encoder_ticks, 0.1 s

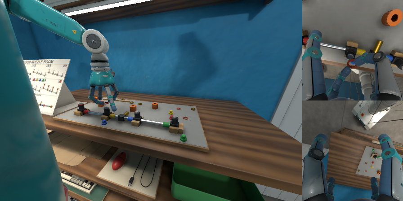R joints 123 34 -79 77 123 -98 -19, 418 -21 360, 0 0 -100, 0 100 0, 126, tips 0 -73 123, 72 0 123, 0 72 123, -72 0 123. L joints 68 117 -86 133 -86 63 28, 268 472 86, 0 0 -100, 100 -3 0, 15, tips 0 14 112, 81 0 120, 0 -14 112, -83 0 119. Torso joints 415. Base. Head 47 19. Camera 140 68 229, 64 69 -33, 73 -68 0
3452,2434,1148,2924,3451,930,1837,126,0,-73,123,72,0,123,0,72,123,-72,0,123,2821,3379,1066,3562,1073,2769,2368,15,0,14,112,81,0,120,0,-14,112,-83,0,119,415,0,0,2048,2583,2264

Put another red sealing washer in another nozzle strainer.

3452,2434,1148,2923,3451,930,1837,126,0,-73,123,72,0,123,0,72,123,-72,0,123,2817,3379,1063,3558,1071,2764,2362,0,0,9,109,80,0,120,0,-7,107,-86,0,116,415,0,0,2048,2583,2264
